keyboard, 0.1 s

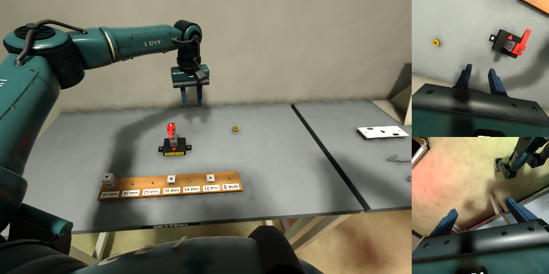R 489 139 -128, 0 100 0, -95 0 30, 110. L -47 342 517, 1 100 1, -98 1 -19, 38. Base. Head 18 44. Camera 500, 0 70 71, 100 0 0

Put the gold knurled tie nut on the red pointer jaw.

B 14 -13 0.8
